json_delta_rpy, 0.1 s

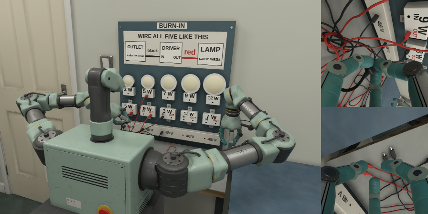R 509 -349 134, 12 -1 -99, -60 80 -8, 24, tips 0 -20 147, 17 10 147, -17 10 147. L 502 171 175, 69 -39 -61, 70 17 69, 5, tips 0 7 143, 10 -4 144, -12 -4 145. Base. Camera -504 -367 583, 91 32 -28, 34 -94 2

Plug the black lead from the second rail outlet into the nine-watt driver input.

{"left": {"position": {"x": 19.0, "y": 0.9, "z": -0.4}, "rotation": {"roll": -1.1, "pitch": -0.1, "yaw": 1.8}, "grip": 0.02, "middle": {"middle_x": -0.1, "middle_y": -1.2, "middle_z": 0.1}}}
